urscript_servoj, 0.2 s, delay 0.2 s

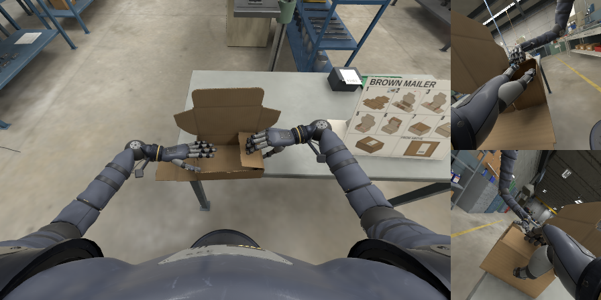R joints 19 31 -22 83 110 -82 -86, 444 -118 881, -7 61 -79, -9 78 62, 70, tips 15 5 125, 21 89 126, 4 90 126, -12 89 122, -28 91 109. L joints 12 34 -27 85 109 -69 -74, 413 112 822, -17 -58 -80, -24 81 -53, 48, tips 68 -88 86, 34 -146 93, 5 -156 99, -23 -148 94, -49 -124 82. Torso joints 743. Base. Head 0 59. Camera 117 0 1440, 52 0 -85, 0 -100 0
servoj([0.3337, 0.5406, -0.3918, 1.4555, 1.9164, -1.4325, -1.5084]) # right
rq_move(70) # right
set_thumb([0.015, 0.005, 0.125]) # right
set_index([0.021, 0.089, 0.126]) # right
set_middle([0.004, 0.090, 0.126]) # right
set_ring([-0.012, 0.089, 0.122]) # right
set_little([-0.028, 0.091, 0.109]) # right
servoj([0.2030, 0.5901, -0.4670, 1.4906, 1.8953, -1.2006, -1.2900]) # left
rq_move(128) # left
set_thumb([0.068, -0.088, 0.086]) # left
set_index([0.034, -0.146, 0.093]) # left
set_middle([0.005, -0.156, 0.099]) # left
set_ring([-0.023, -0.148, 0.094]) # left
set_little([-0.049, -0.124, 0.082]) # left
set_torso([0.743])
set_base([0.000, 0.000, 0.0000])
set_head([0.0014, 1.0228])

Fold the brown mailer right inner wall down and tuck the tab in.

servoj([0.3356, 0.5262, -0.4008, 1.4281, 1.9046, -1.4309, -1.5292]) # right
rq_move(69) # right
set_index([0.021, 0.088, 0.126]) # right
set_ring([-0.013, 0.089, 0.122]) # right
set_little([-0.028, 0.090, 0.109]) # right
servoj([0.2050, 0.5845, -0.4731, 1.4730, 1.8899, -1.2030, -1.2935]) # left
rq_move(117) # left
set_thumb([0.069, -0.084, 0.090]) # left
set_index([0.034, -0.145, 0.094]) # left
set_middle([0.005, -0.157, 0.098]) # left
set_little([-0.050, -0.122, 0.084]) # left
set_base([0.000, 0.000, -0.0002])
set_head([-0.0001, 1.0225])
